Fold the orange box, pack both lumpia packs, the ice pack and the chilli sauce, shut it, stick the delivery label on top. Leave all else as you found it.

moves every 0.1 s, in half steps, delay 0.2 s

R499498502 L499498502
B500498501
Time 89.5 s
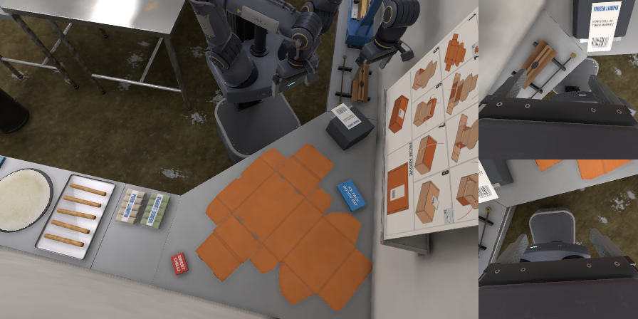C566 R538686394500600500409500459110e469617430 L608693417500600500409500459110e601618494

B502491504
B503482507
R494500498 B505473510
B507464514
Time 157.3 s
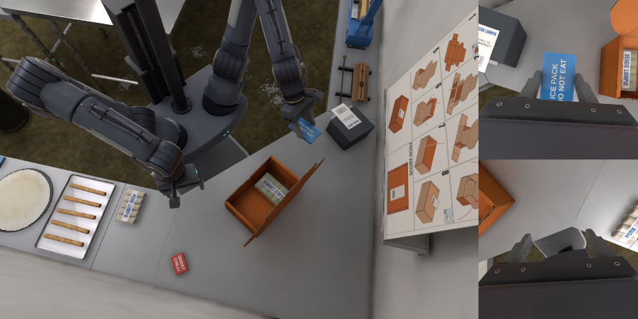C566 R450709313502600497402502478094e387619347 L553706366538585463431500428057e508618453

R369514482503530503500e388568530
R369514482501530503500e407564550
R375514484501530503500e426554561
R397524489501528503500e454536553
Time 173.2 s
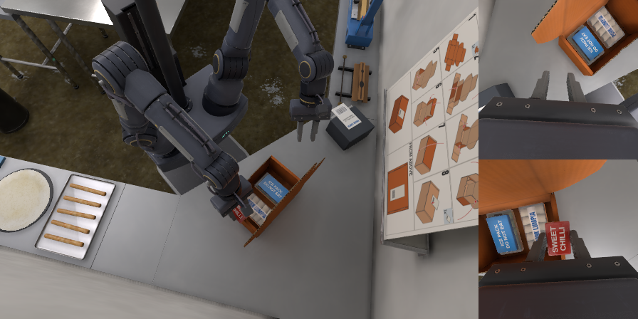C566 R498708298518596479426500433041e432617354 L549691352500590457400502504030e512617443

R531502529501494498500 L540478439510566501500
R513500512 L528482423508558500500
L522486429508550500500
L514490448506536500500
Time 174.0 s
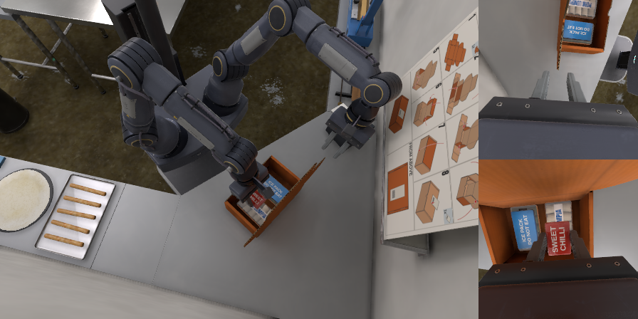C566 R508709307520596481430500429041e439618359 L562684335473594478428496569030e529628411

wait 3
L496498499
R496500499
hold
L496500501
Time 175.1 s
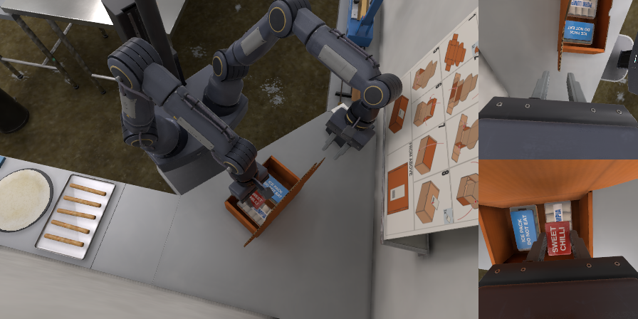C566 R508709307520596481430500429041e439618359 L562684335474594478428496570030e529629410

R504538493
R504558493
R503566497
R503560499
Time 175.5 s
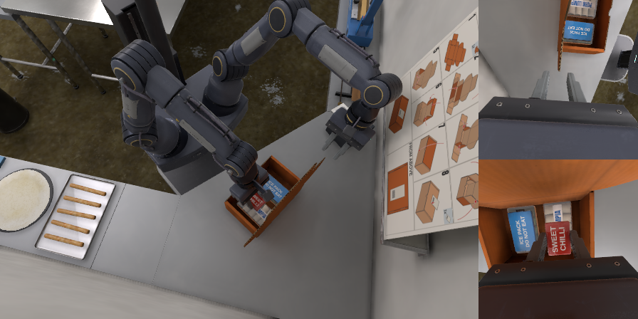C566 R509713306520596481430500429041e441619358 L562684335474594478428496570030e529629410

R503548499
R501530496
R501516496500500500511
hold
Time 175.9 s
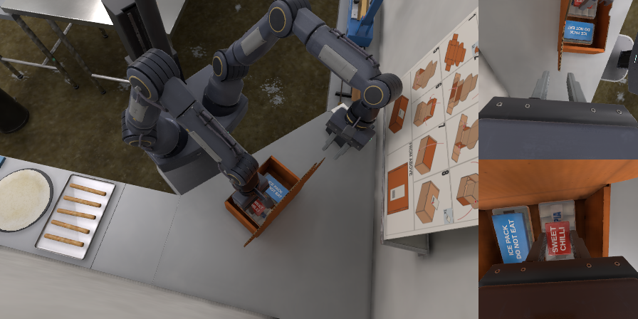C566 R510726305520596481430500429041e449623355 L562684335474594478428496570030e529629410

hold
hold
hold
hold
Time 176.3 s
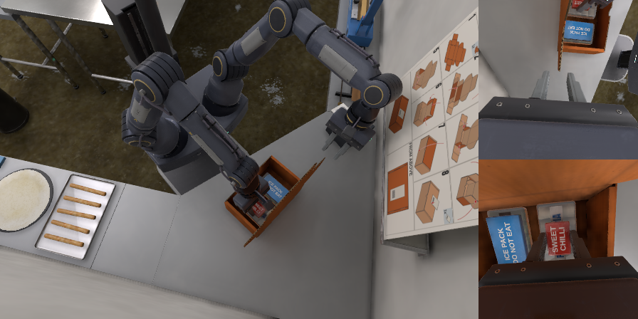C566 R510729305520596481430500429041e450624354 L562684335474594478428496570030e529629410

hold
hold
R497478503
R494450505500500500460
R494412506500500500460
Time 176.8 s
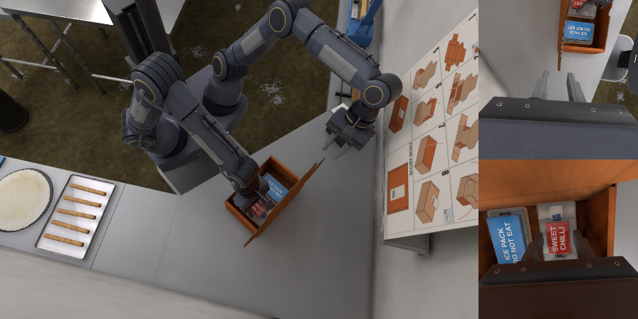C566 R510728305519596481430500429052e450624354 L562684335474594478428496570030e529629410

R494386506500500500460
R503372511499500497500e450478524
R514372515497500497460
R531372520495500496466
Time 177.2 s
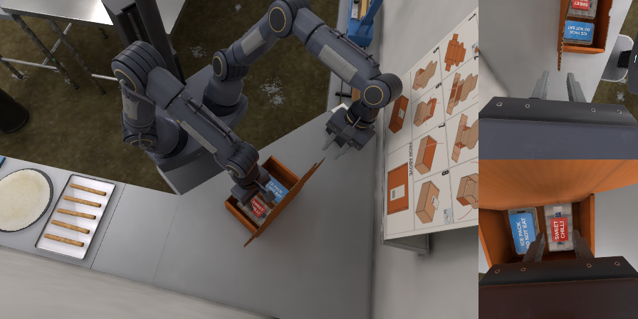C566 R509708306520596481430500429041e441619357 L562684335474594478428496570030e529629410

R545376524493500496500
R552378527494500494500
R555382526494500492500
R560386517492500491500
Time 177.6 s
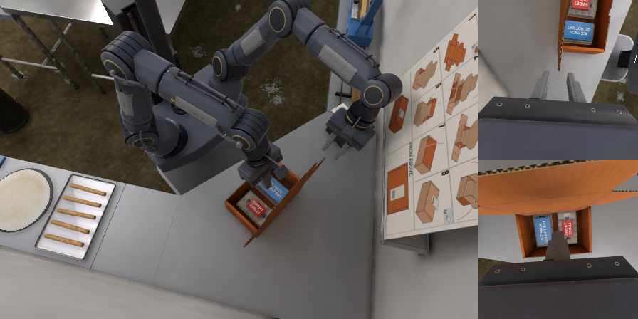C566 R517681311523594477430500429000e435617362 L562684335474594478428496570030e529629410

R567398506492500493500
R569436482492500493500
R563480459494500494500
R549500459495500494500
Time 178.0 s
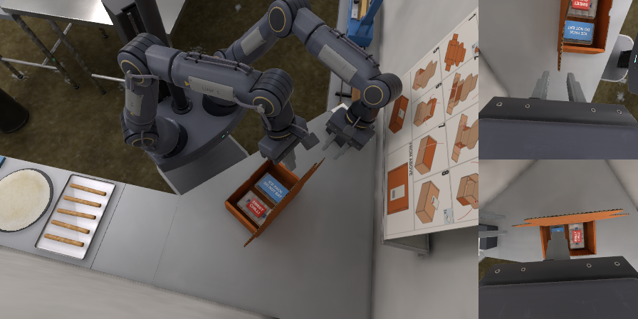C566 R531658313528592472430500429000e443619363 L562684335474594478428496570030e529628410

R529506474
R512502489
hold
hold
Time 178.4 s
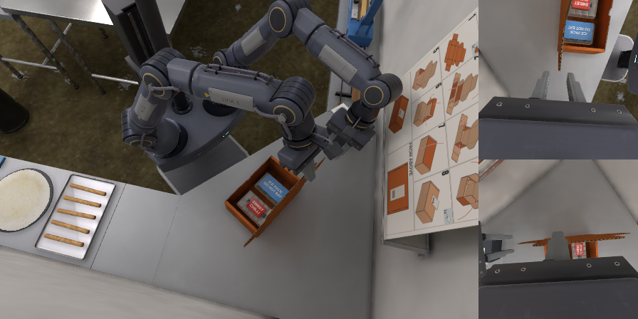C566 R540658306530590469430500429000e454625359 L562684335474594478428496570030e529628410

hold
R501516496503498503500 L492512498
R502534494506498506500 L487528494498500499500
R501536496506500506500 L485536493499500497500
R498522499505500504500e515510498 L485536495499500497500
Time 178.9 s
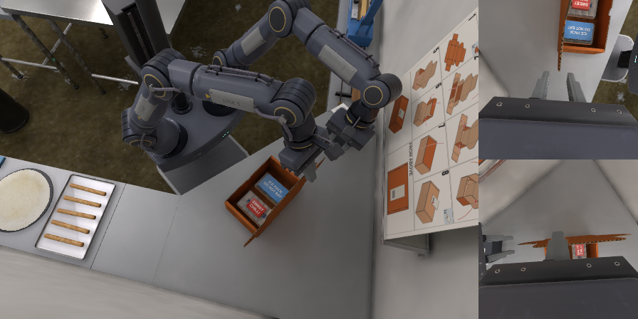C566 R540659305530591470430500429000e455626358 L562685335474594478428496570030e529628410

R496510501e510506501 L485528495499500497500
Re504502499 L490518497
R497500501500500500500 L494506498
hold
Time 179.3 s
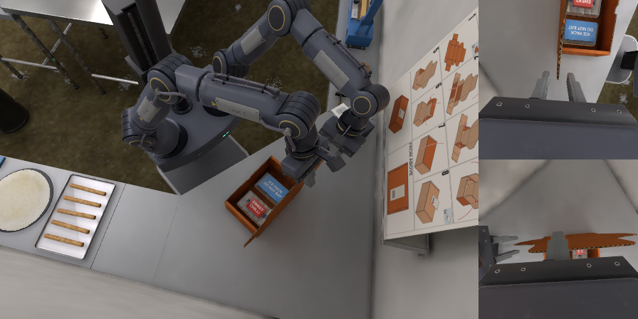C566 R541665305527593474430500428000e457627357 L559692333475594477428498570030e528628410

L498498499498500499470
hold
L497498501
hold
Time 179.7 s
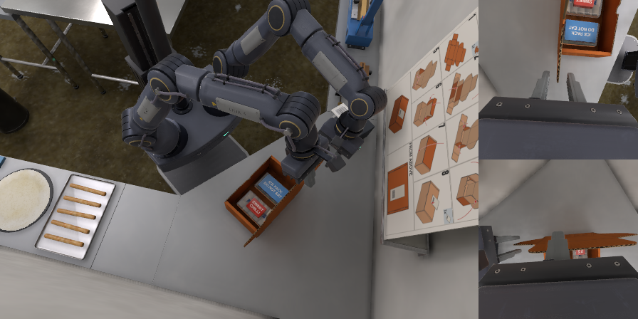C566 R541665305527593474430500428000e457627357 L559693333475594476428498570030e528628410

hold
hold
R495498503
R486496512502500501500
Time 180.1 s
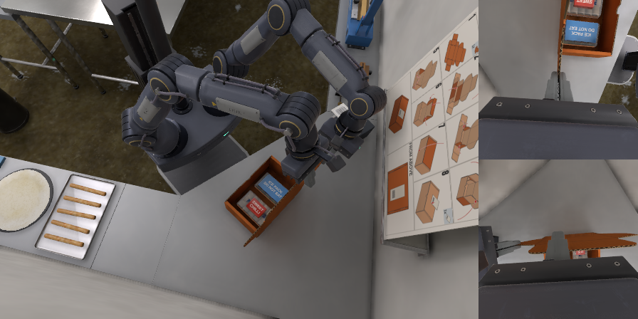C566 R541665305527593474430500428000e457627357 L559693333475594476428499570002e528628411

R474496523503500503500
R468496530503500503500
R465500531503500503500
R461508536
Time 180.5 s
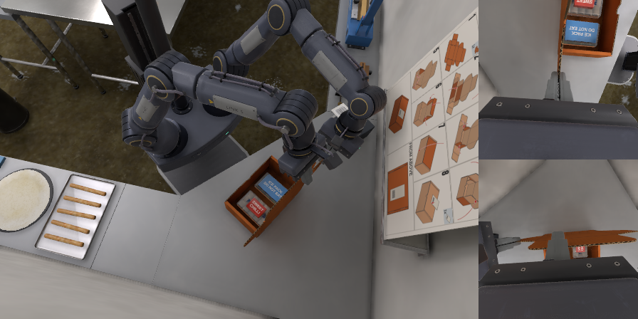C566 R538665307526593475430500428000e455626358 L559693333475594476428499570002e528628411

R458518541
R458534539498500499500
R459550537496500499500
R468564528495500496500
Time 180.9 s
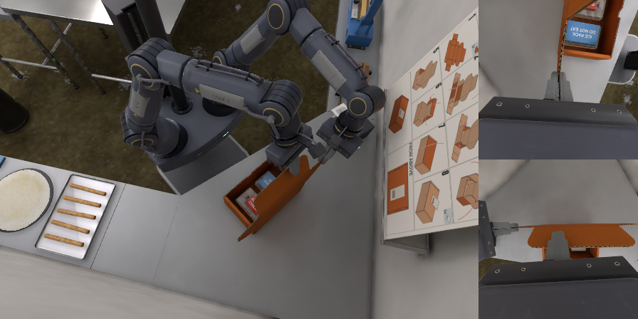C566 R531667314525594476430500428000e446621363 L558693333476594475429500571002e528627411

R482572517492500491500
R495574503487500488500
R507572492484502484500
R516562482481502479500e514506529
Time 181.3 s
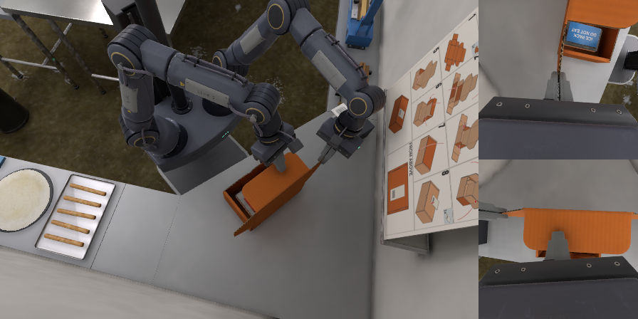C566 R525679320529591472430500428000e436617368 L558693333476594476429500570002e528628411

R522550477477500478500
R525538474479500479500
R527530473484500483500
R518516483490500491500
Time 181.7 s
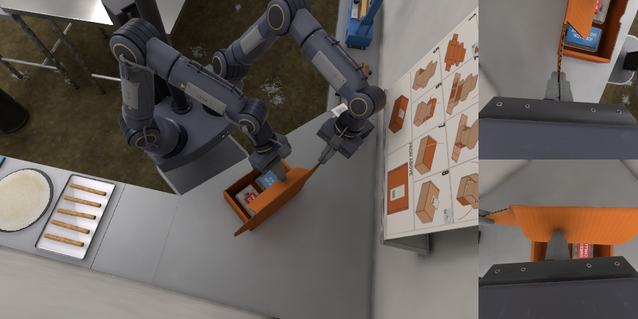C566 R528692317542581459430500429000e438618374 L558693333475594476428499570002e528628411

R506506494
hold
hold
R481492509502500501500
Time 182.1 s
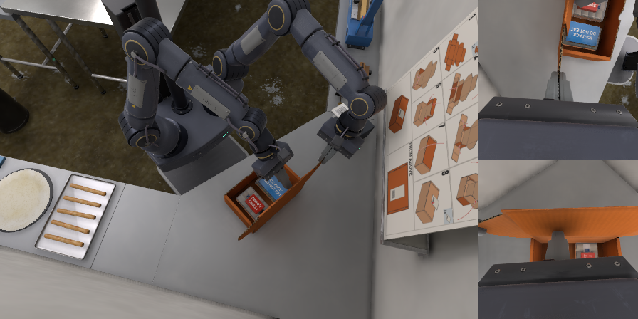C566 R532696313548574453430500429000e442620377 L559693333475594476428499569002e528628410

R458482520505498504500
R426468523506490508500
R400462513507480513532
R389464486505460516500
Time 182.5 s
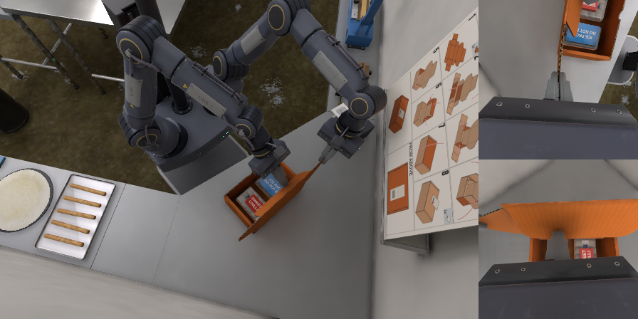C566 R528694315547576455431500428000e438618377 L559693333475594476428499569002e528628411

R394470458505442518500
R405474437503436518500
R420476429503438516500
R438478418501438517500
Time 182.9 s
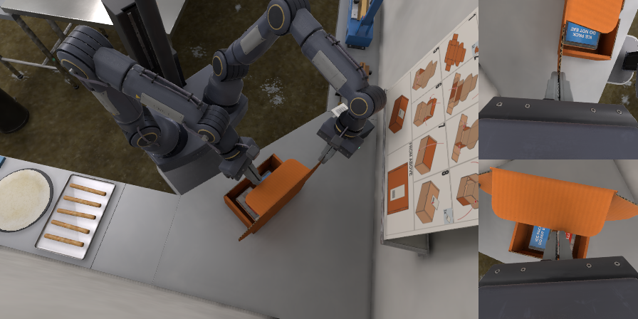C566 R507687313549583471454497411010e409614359 L559693333475594476428499570002e528628411

R459480410502440515500
R477486405502440515500
R489490396502436515500
R504496401502438515500e628542420
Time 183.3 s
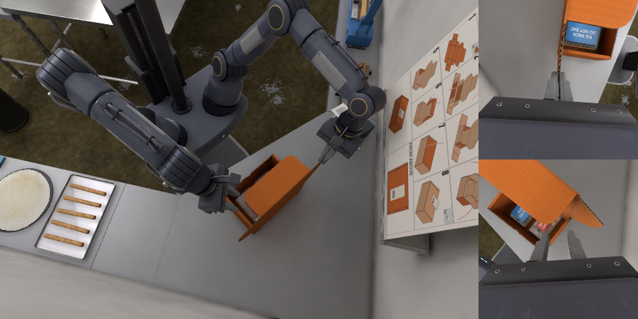C566 R493683295546589495498496400032e407615348 L558693333475594476428499570002e528628411

R521506421502446513500e616556417
R529512446501456511500
R527510469500472506500
R517506484499484504500
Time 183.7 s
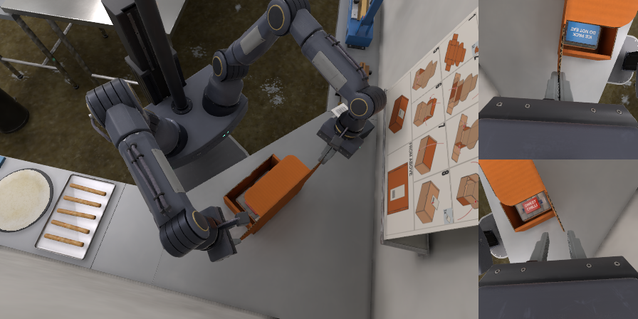C566 R494682275533593515541500409032e433623333 L558693333475594476428499570002e528628411

hold
R500500500
hold
hold
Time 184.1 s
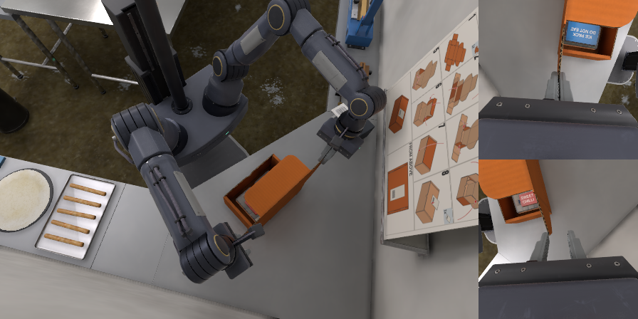C566 R498684270527594520554502416032e441630325 L558693333475594476428499570002e528628411

hold
hold
R499498502
hold
R499498504
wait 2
R485498514500512500500
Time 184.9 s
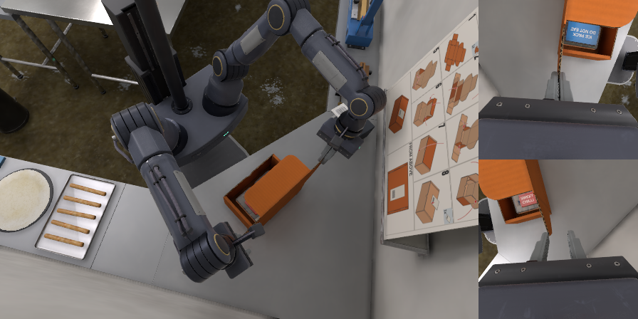C566 R498684270528594520554502416032e441630325 L558693333475594476428499570002e528628411

R475500528502522501500
R481512526500518500500
R500526515
R510536507
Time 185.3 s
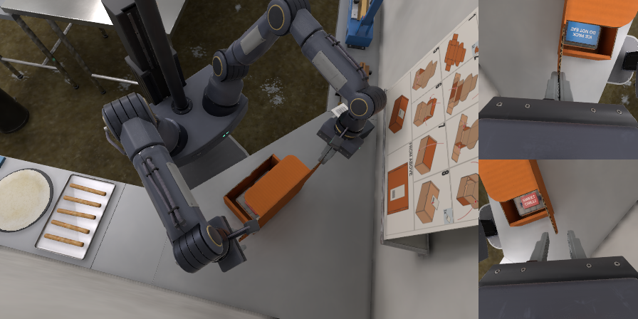C566 R495684273530594517545502411032e437626329 L558693333475594476428499570002e528628411

R510538507
R508528507
R505518506
hold
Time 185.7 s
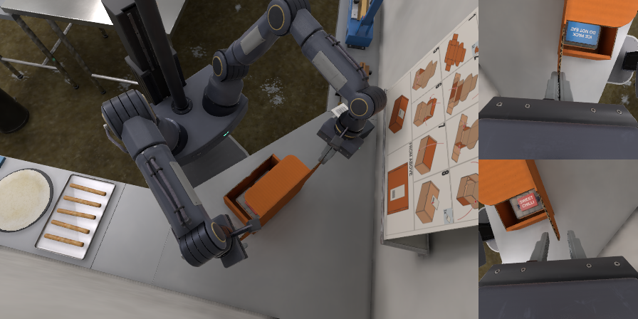C566 R497692275529594517544502410032e437626331 L559693333475594476428499570002e528628411

R499502504
hold
R499498502500500500468
hold
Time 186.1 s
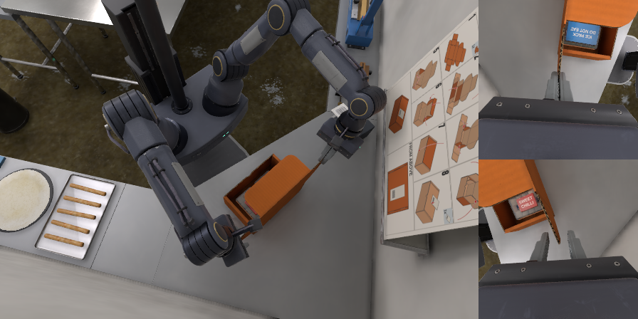C566 R498694276530594517544502410032e437626331 L558693333475594476428499570002e528628411

hold
hold
hold
hold
hold
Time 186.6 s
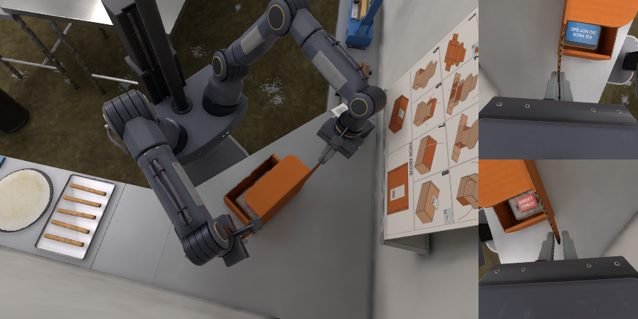C566 R498693276529594517544502410009e438626330 L558693333475594476428499570002e528628411

hold
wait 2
R491500503498504499500 L496498505499498497500
R485500508496512499500 L493498510499490497500
R478500518498526499500 L483498516499470497500
